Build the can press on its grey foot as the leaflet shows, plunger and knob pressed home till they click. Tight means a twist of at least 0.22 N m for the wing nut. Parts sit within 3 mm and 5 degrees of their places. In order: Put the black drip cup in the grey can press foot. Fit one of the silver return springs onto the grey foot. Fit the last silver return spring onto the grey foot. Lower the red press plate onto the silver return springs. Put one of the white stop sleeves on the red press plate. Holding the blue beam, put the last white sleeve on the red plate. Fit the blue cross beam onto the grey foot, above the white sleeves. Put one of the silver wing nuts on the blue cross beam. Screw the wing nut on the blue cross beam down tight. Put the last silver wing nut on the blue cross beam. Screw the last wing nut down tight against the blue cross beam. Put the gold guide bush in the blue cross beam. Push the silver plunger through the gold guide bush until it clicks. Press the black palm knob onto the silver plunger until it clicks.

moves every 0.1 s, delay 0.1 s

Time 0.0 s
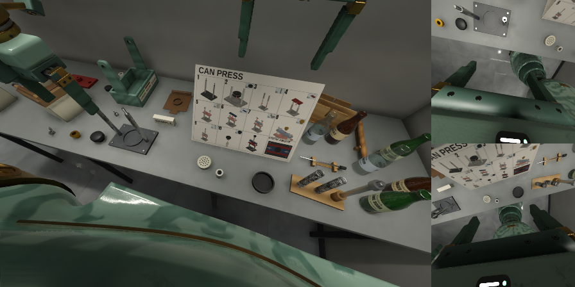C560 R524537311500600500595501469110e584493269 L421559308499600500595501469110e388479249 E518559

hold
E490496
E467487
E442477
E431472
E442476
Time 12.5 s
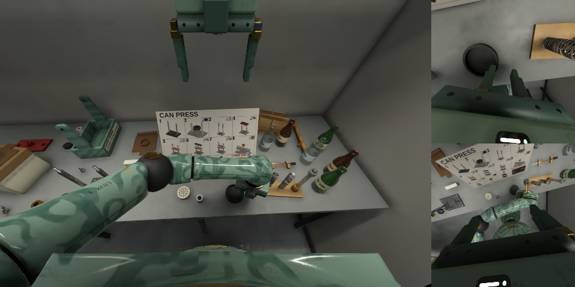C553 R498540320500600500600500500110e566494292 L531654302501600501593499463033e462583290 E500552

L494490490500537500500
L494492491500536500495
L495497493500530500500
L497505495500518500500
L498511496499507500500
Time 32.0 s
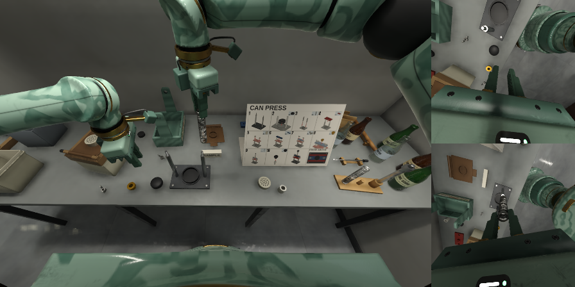C553 R488568326500600500550500413022e557512302 L440598308501600500523500403021e376543276 E500552

hold
hold
hold
hold
hold
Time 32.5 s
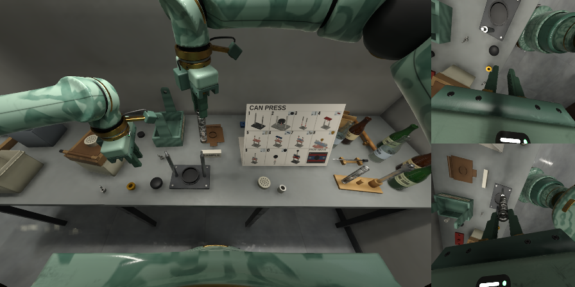C553 R488568326500600500550500413022e557512302 L440598308501600500523500403021e375543276 E500552

R501507502500501500500
R500515504
R500517505500501500500
R501514505
R501507502
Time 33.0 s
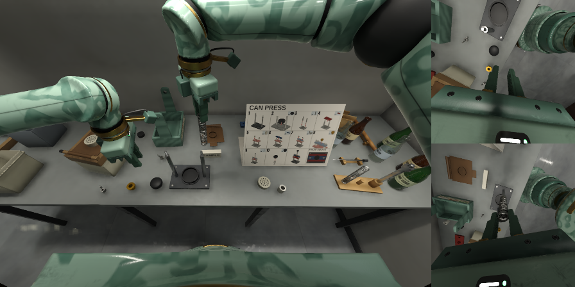C553 R488574328500600500548500412022e557515303 L440598308501600500523500403021e375543276 E500552

R500502500
hold
hold
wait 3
R501498499
hold
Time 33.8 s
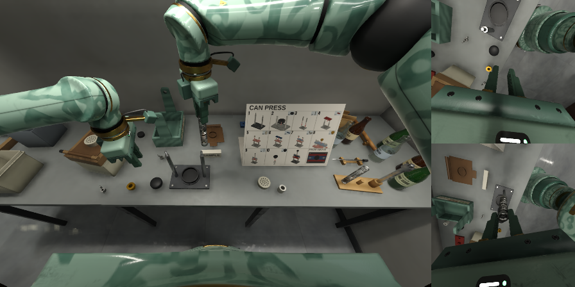C553 R488575329500600500548500412022e557516303 L440598308501600500523500403021e375543276 E500552

R500499499
hold
hold
R495508495501501501500
R491516490
R492519491
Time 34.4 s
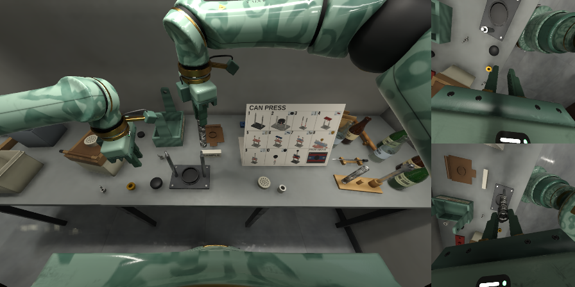C553 R487577327500600501548501412022e557517304 L440598308501600500523500403021e375543276 E500552

R496519496
R499518499
R500517499
R500514499
R500511499
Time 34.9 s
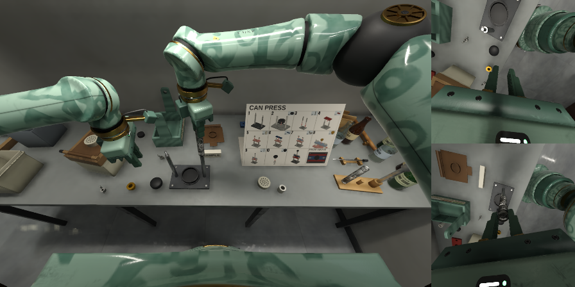C553 R485587326499600501547501412022e555522305 L440598308501600500523500403021e375543276 E500552

R501511500
R501514500
R500523499
R500533499
R500539500
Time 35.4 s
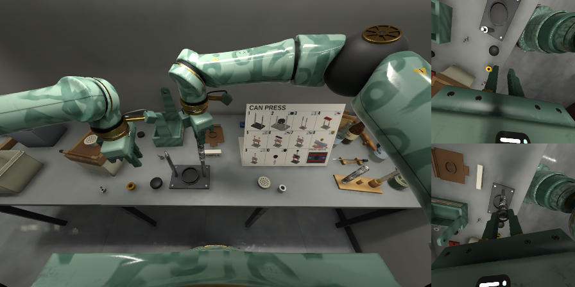C553 R485597326499600501547501412022e555528306 L440598308501600500523500403021e375543276 E500552

R500540500
R501540499
R501540499
R501538499
R500535499
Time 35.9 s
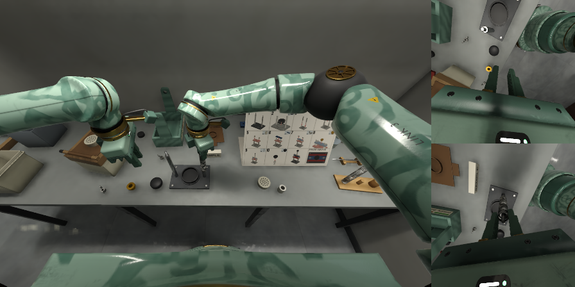C553 R485620326499600500547501412022e553541307 L440598308501600500523500403021e375543276 E500552

R500526500
R500517499
R501511499
R500509500
R500505500
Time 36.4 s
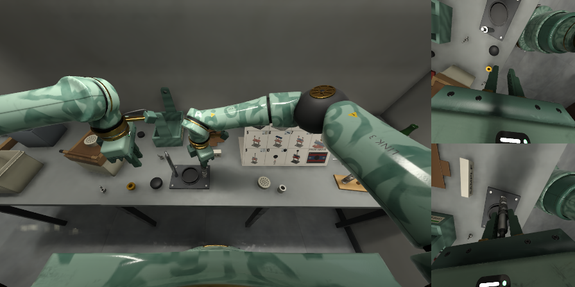C553 R485631326499600501547501412022e551550306 L440598308501600500523500403021e375543276 E500552

hold
R501501499
hold
L500498500
L501493501
L501487502
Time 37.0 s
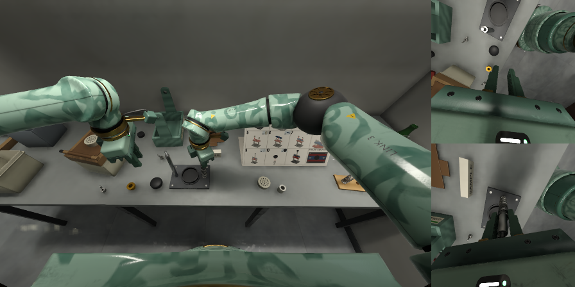C553 R485632326499600501547501412022e551550306 L440598308501600500523500403021e375543276 E500552

L501485502500500501500
R500501499500500500517 L501487501
L501493501
hold
hold
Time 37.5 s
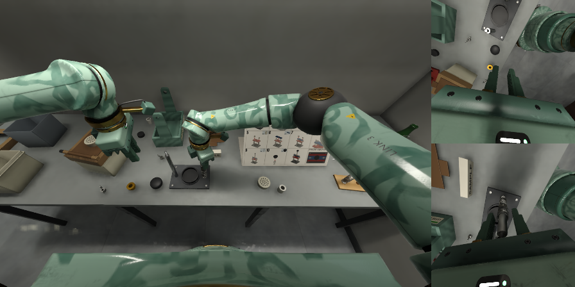C553 R485632326499600501547501412039e551551306 L441592309500600500523500403021e376539277 E500552

hold
hold
R501498500
R500488500
R500477500
R500470500 L500499499
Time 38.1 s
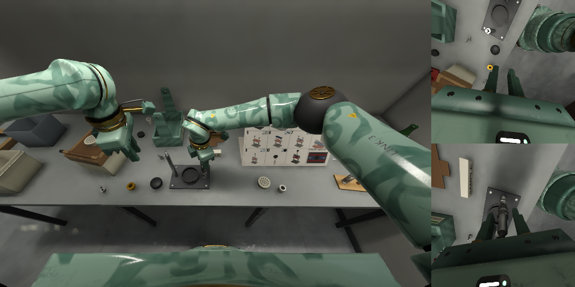C553 R485630326499600501547501412039e551549306 L441592309500600500523500403021e376539277 E500552

R500468500e504483502
R500467499
R501467499
R503468500
R509471499
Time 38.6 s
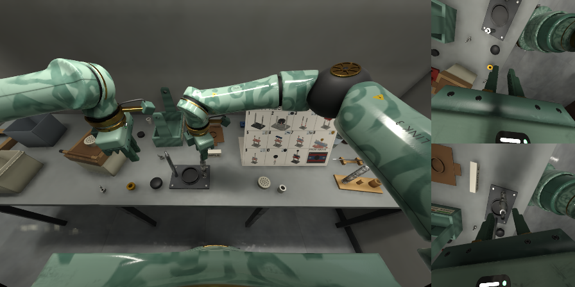C553 R485613326499600501547502412039e554539307 L441592309500600500523500403021e376539277 E500552

R524481499500502499500
R540492498500504500500
R553500497499505500500
R559504497499506500500
R561505497499506500500
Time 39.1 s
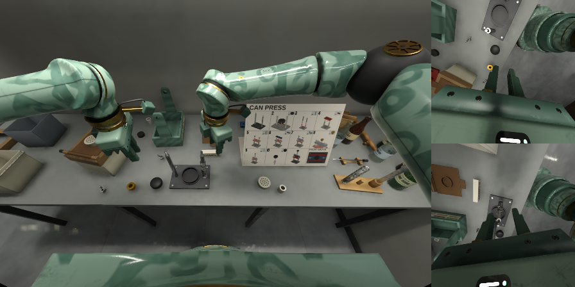C553 R501605325499600501543502410039e571532306 L441592309500600500523500403021e376539277 E500552

R562505496499506499500
R562505496500506499500
R562505496500505499503
R562505496499505499500
R562505497499506500500
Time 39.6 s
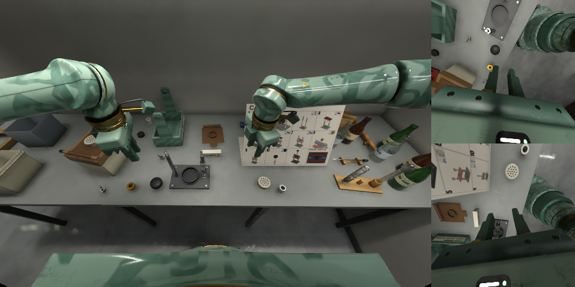C553 R531607324499600501534502406039e600531295 L441592309500600500523500403021e376539277 E500552

R562505497499506500500
R562505497500506499500
R562505497500505499500
R562505497500505499500
R561505497499506499500
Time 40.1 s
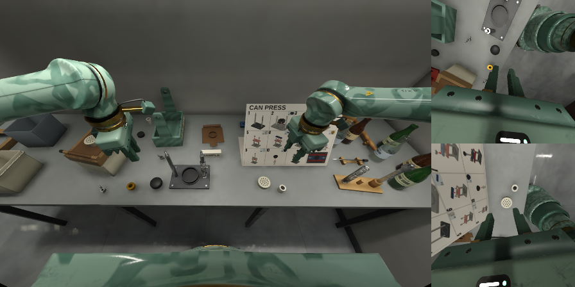C553 R569610322499600501523501403042e621533276 L441592309500600500523500403021e376539277 E500552

R561505497499506499500
R562505498500506499500
R562505497500506499503
R562505497500505500500
R562505498500505500500
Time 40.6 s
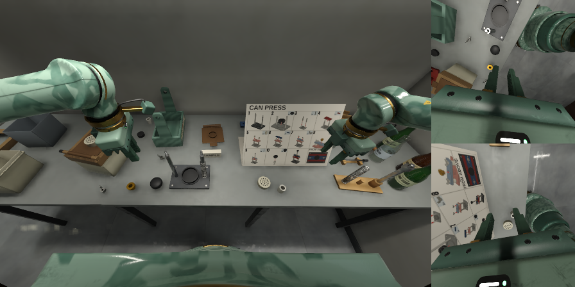C553 R602612321500600500512500401045e632536257 L441592309500600500523500403021e376539277 E500552

R562505498500506499500
R561506498500506499500
R557507498500506499500
R551508498500505499500
R534512499500503499500
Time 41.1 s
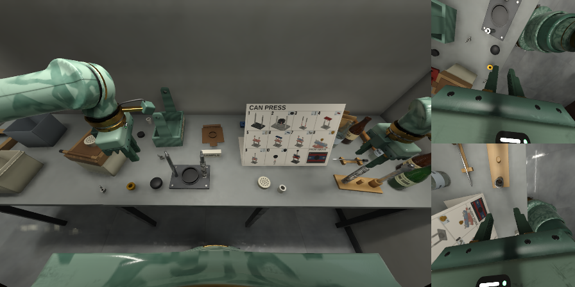C553 R635616319499600500501500400045e635539249 L441592309500600500523500403021e376539277 E500552

R517515499
R506510500
R501503500500500499500
hold
R500499500
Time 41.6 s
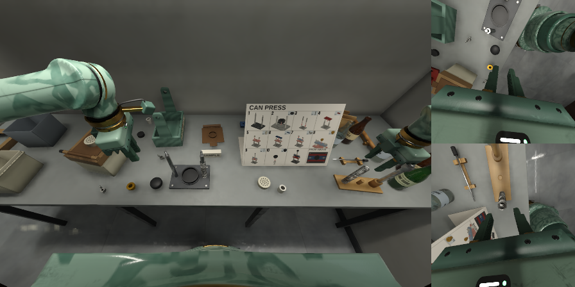C553 R645621319500600500499500400045e634540251 L441592309500600500523500403021e376539277 E500552

R500501500
R502508501
R504516501e497501509
R503519501
R502517500
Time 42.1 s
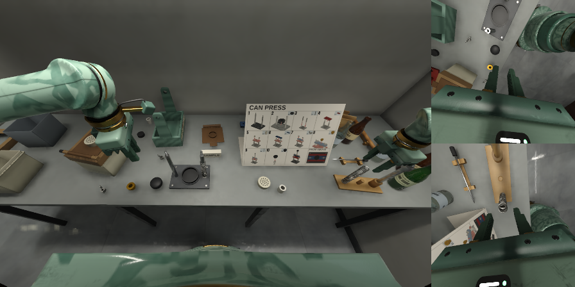C553 R646625319500600500499500400045e633541253 L441592309500600500523500403021e376539277 E500552

R501515499
R500511499
R500506500
hold
hold
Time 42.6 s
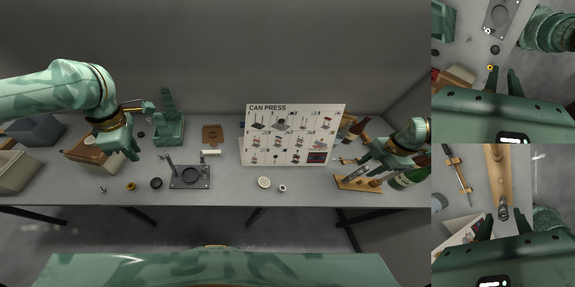C553 R646632319500600500499500400045e632543256 L441592309500600500523500403021e376539277 E500552

R500499499500500500460
R500499499500500500460
R500499500500500500473
hold
hold
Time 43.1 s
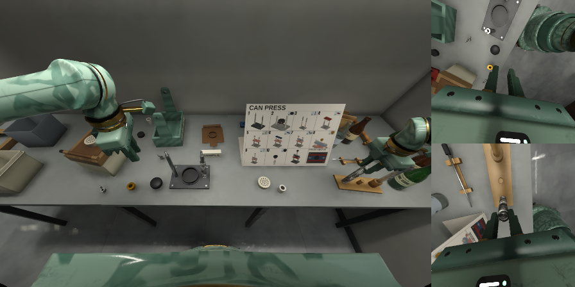C553 R646632319500600500499500400022e632543256 L441592309500600500523500403021e376539277 E500552

hold
R499488500 L500493499
R499476500 L500486499
R499470499 L500485499
R497469499 L500488500
R488473498 L500493500
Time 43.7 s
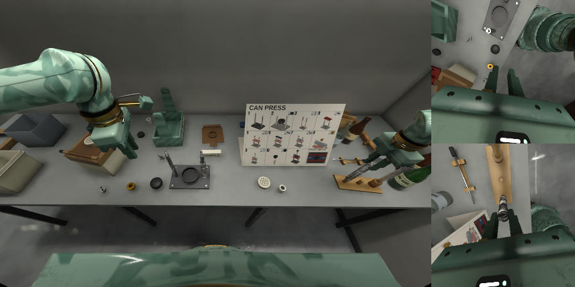C553 R646624319500600500499500400022e634541253 L441588309500600500523500403021e376537277 E500552

R477479497
R461487495
R447493493
R441496492 L499499500
R439497492
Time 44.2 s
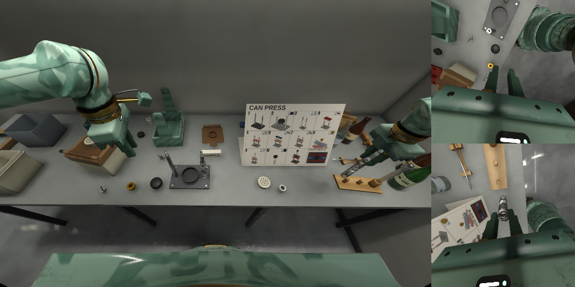C553 R630614317501600500499500400022e635539247 L441586309500600500523500403021e376536277 E500552

R438498492e498494511
R438498492
R439497492
R438497492
R438497492500500500500
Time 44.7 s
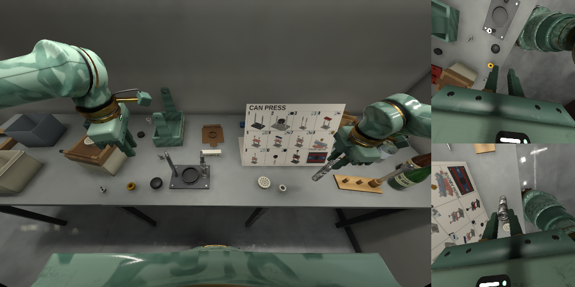C553 R597613313501600500499500400022e633537254 L441586309500600500523500403021e376536277 E500552

R439498492
R443498492
R449498493e478496535
R460499495
R472499496
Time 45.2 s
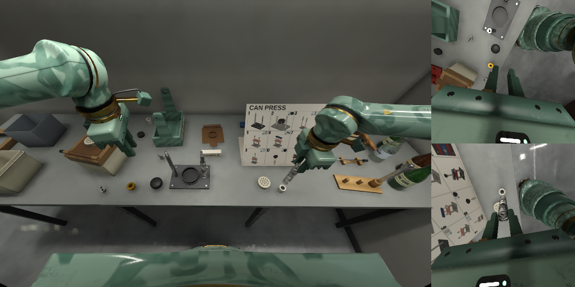C553 R568611310501600500499500400022e624535272 L441586309500600500523500403021e376536277 E500552

R485499497
hold
R500500500
hold
hold
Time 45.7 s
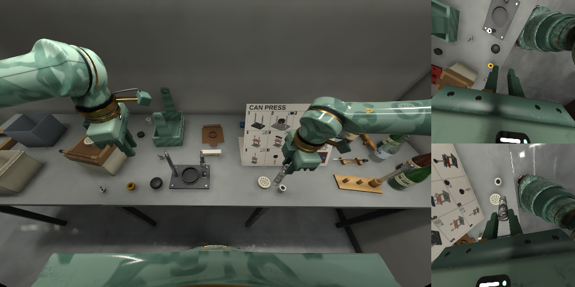C553 R558611308500600500499500400022e620534278 L441586309500600500523500403021e376536277 E500552

hold
B500502498
B499507493
B499515486
B499523478
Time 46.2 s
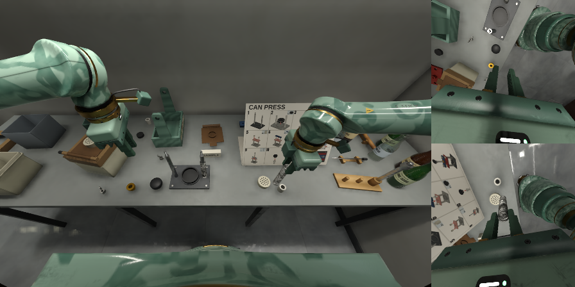C553 R557611308500600500499500400022e620534278 L440585309500600500523500403021e376536277 E500552

B498530470
B498536464
L500500499 B498541459
B498545455
B498549451
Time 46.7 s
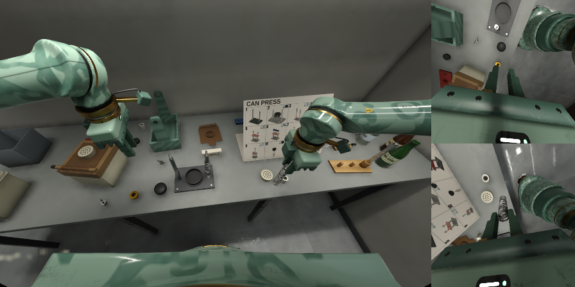C553 R558611308500600500499500400022e621534280 L441586309500600500523500403021e377536275 E500552

B498552449
B498553448
B498553448
B498551449
B498548451
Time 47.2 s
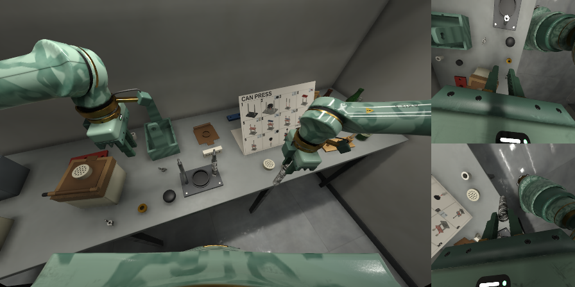C553 R558611308500600500499500400022e622534280 L441586309500600500523500403021e378536275 E500552

B498545455
B498541460
B498535466
B498528472
B499521479
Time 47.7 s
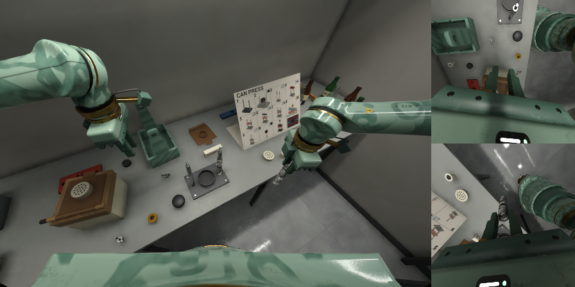C553 R558611308500600500499500400022e622534279 L441586309500600500523500403021e378536276 E500552

B499513487
B500506494
B503503499
B509505500
B513507500
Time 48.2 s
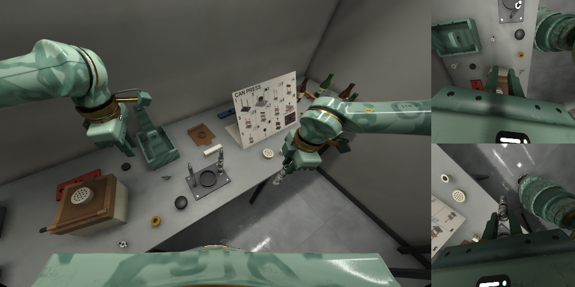C552 R558611309500600500499500400022e620534278 L441586309500600500523500403021e376536277 E500552

B512507500
B507505500
hold
hold
hold
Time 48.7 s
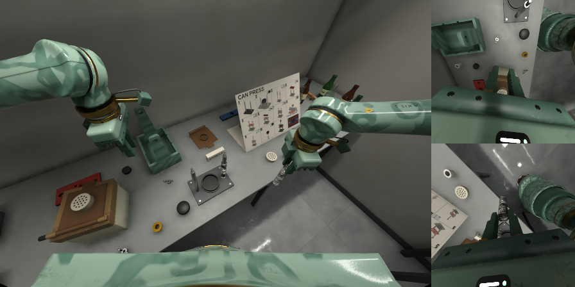C553 R558611308500600500499500400022e620534278 L441586309500600500523500403021e376536277 E500552

hold
hold
hold
hold
hold
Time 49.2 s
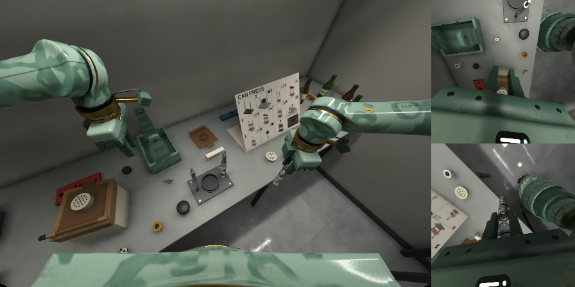C553 R558611308500600500499500400022e620534278 L441586309500600500523500403021e376536277 E500552

hold
R489493500 L488504500500499500505
R476486500 L476508501500498500515
R462478500 L463512502500497500500
R453473501 L453516502500496500510
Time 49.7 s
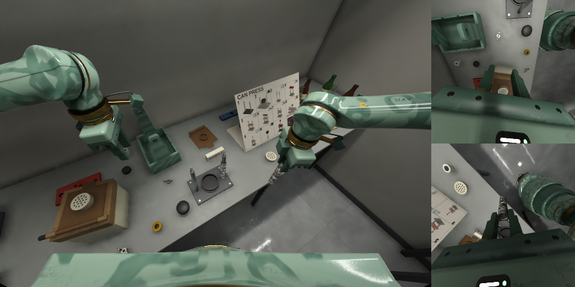C553 R551607309500600500499500400022e617533281 L434588310500600500525500403036e373537273 E500552

R448470501 L447518503500495500500
R446469501 L445518503501495500511
R446469501 L445518503501495500500
R445469501 L444519503500495500511
R445468502 L444519503500496501500
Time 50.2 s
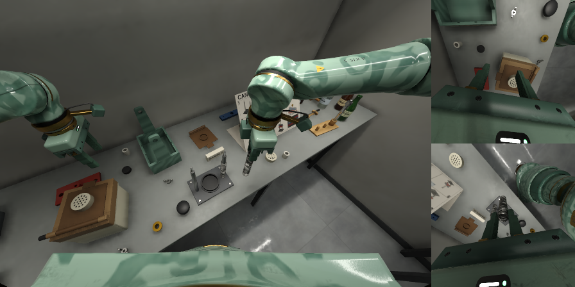C553 R522590309501600500499500400022e595525297 L404598311501600500534500406068e364541254 E500552

R445468502 L444519503501496501510
R446469501 L444519503501495500500
R446470501501501500500 L444519503500495500511
R447474501 L445519503500495501500
R452482501 L445521503501495501513
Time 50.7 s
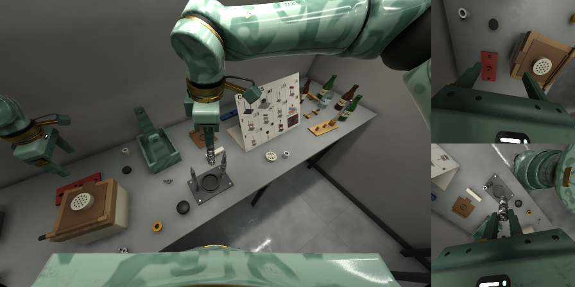C553 R492574310501600500498500400022e567516303 L373609313501600499542499409089e361542243 E500552

R470498501 L448526503501494501500
R488512500 L453532504501494501500
R499512501 L465541504
L477549503
R501500500 L489552501e507516521
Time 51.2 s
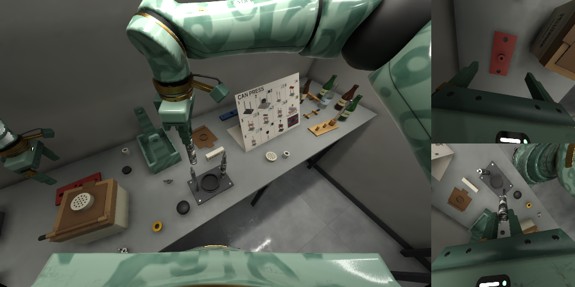C553 R480574310500600500498500400022e553515303 L348627314500600500549500413102e362546247 E500552

L498549500e507516521
L502537501
L503525501
L502512501
L501504500500500500500
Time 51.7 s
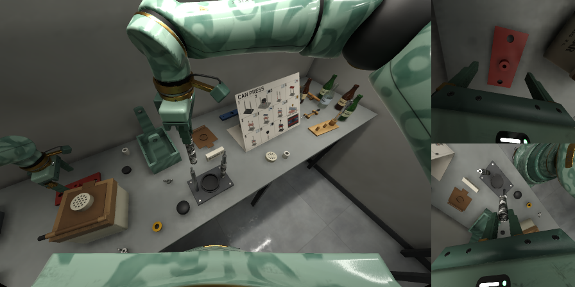C553 R480574310500600500498500400022e553515303 L347647314500600500549500413102e366554256 E500552

hold
L501499500
hold
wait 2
L501499500
hold
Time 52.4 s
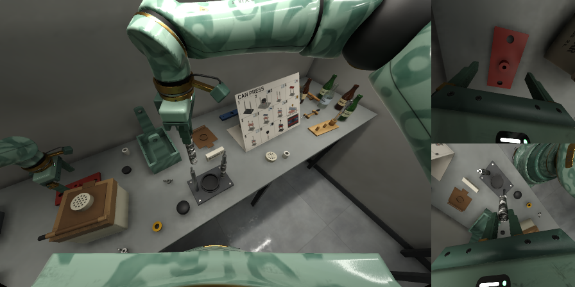C553 R480574310500600500498500400022e553515303 L347648314500600500549500413102e366554256 E500552

hold
L500499500
hold
R498505498500500501500
R494514496500499502500
R494519495
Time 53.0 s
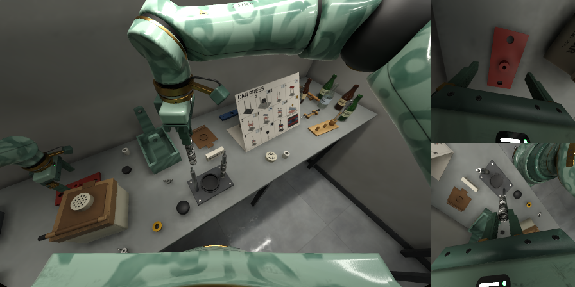C553 R480576310499600500498500400022e553516303 L347648315500600500549500413102e366554256 E500552

R496519496500500501500
R499518498
R501517499
R501515500
R500512500
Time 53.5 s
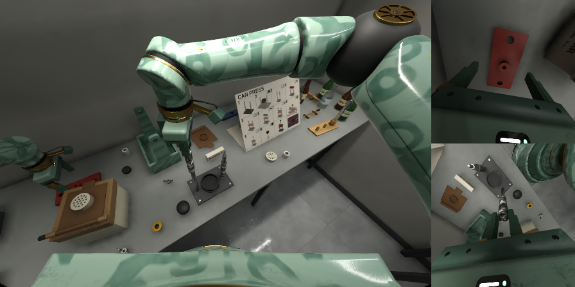C553 R478586308498600500499500400022e552522305 L347648315500600500549500413102e366554256 E500552

R500511500
R501512499
R501519499
R500529500
R500536500
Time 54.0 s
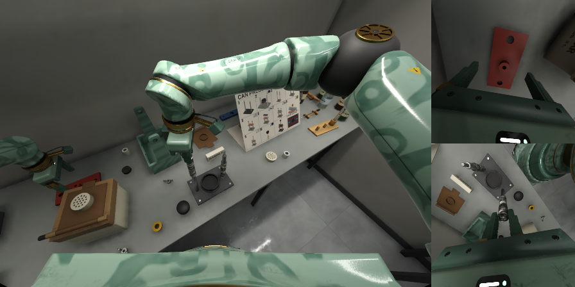C553 R478595308498600500499500400022e551527306 L347648315500600500549500413102e366554256 E500552

R500539499
R500540499
R500540499
R500539499
R501536499500500500500
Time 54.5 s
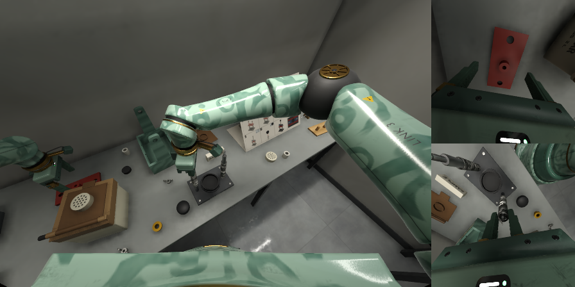C553 R478617308498600500498500400022e549540306 L347648315500600500549500413102e366554256 E500552

R501529499
R501520499
R500514499
R500511499
R501507499
